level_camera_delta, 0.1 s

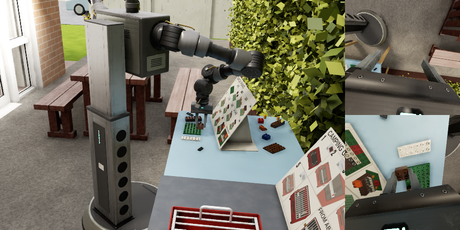R 169 736 1570, 0 100 0, -99 0 12, 31. L -243 408 2144, 0 100 0, 17 0 98, 110. Base. Camera 804, 1 40 92, 100 -3 0

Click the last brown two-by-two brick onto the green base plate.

R495507534500500500469 L500500499500500500500 B500500500
